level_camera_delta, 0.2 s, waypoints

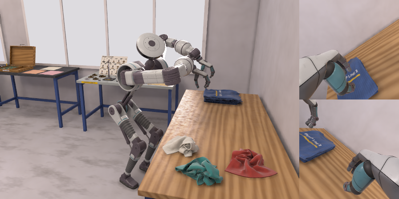R 448 556 2069, 8 100 -1, 99 -8 -8, 41, tips 21 27 153, 29 88 154, 6 88 154. L 559 534 2358, 9 100 -3, -95 9 29, 41, tips 21 -27 153, 30 -88 155, 6 -89 154. Base. Camera 1587, 0 31 95, 100 0 0

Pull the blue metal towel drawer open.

R499500499500500500500t500500500i500501500 L499499499500500500501t500500500i500500500 B492473492
